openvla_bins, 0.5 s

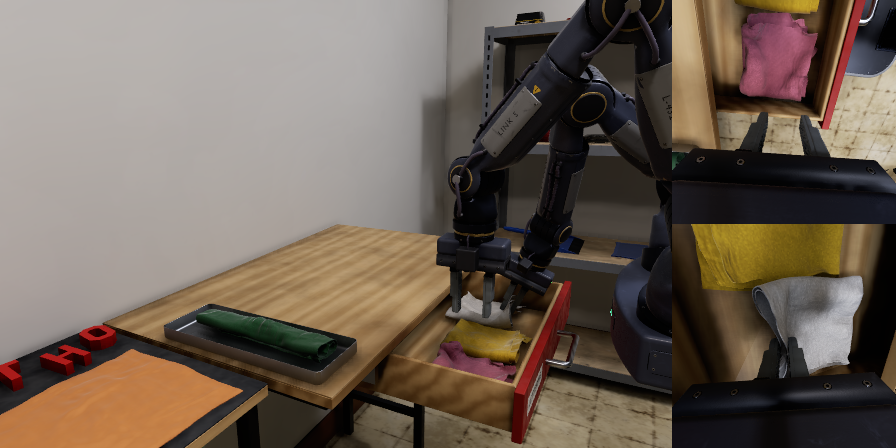R 414 199 1199, -28 87 40, -81 -44 38, 11. L 230 140 847, 3 97 24, 86 9 -50, 40. Base. Camera 1219, -3 -97 -24

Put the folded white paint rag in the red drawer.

146 135 121 108 137 93 18 128 128 128 128 128 128 93 128 128 128
